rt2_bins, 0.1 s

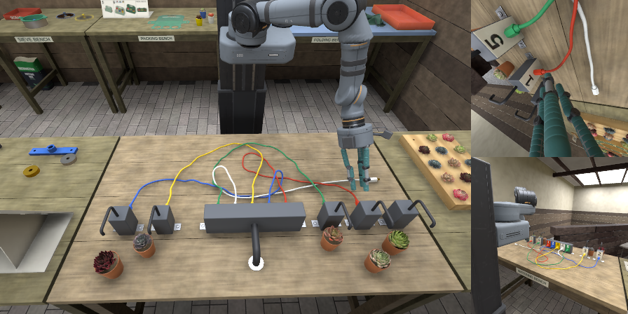R 613 360 82, 56 20 -81, -75 -28 -59, 28. Base. Camera 1082 -66 719, -69 2 -72, 3 100 0

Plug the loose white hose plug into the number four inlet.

0 124 130 130 128 128 143 199 128 128 128
